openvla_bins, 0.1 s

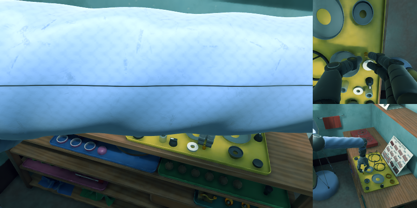R 198 135 840, -5 79 62, -36 56 -75, 14, tips 0 -19 176, 15 18 178, -15 18 178. Base. Camera 677, 5 -79 -61

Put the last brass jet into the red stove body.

129 133 133 128 128 128 24 128 128 128 128 128 128 128 128 128 128 128 128
